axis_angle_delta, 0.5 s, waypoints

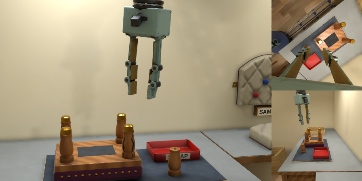R 687 -396 1086, 5 -6 -100, 71 -70 8, 56. Base. Camera 896 626 1268, -18 -97 -18, -98 18 1

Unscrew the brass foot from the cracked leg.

position: 2.6 0.2 -1.5; rotation: 0.09 0.00 -1.00 45.2
base: 0.0 0.0 0.0
